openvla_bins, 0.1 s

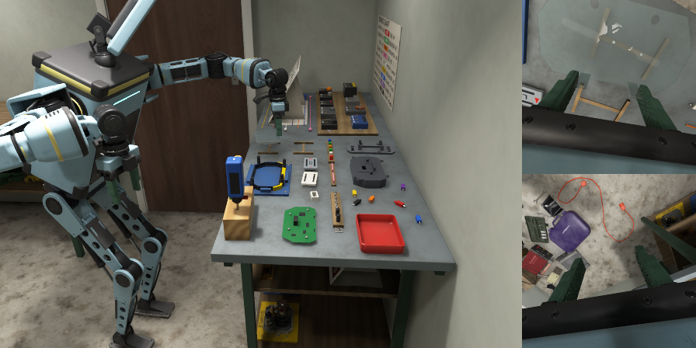R -367 51 1069, 5 89 45, 40 -43 81, 70. L 70 -184 1610, 5 90 44, -5 -44 90, 81. Base. Camera 650, -4 -89 -44

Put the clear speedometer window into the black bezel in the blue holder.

128 128 128 128 128 128 162 112 130 120 129 127 127 164 128 128 128
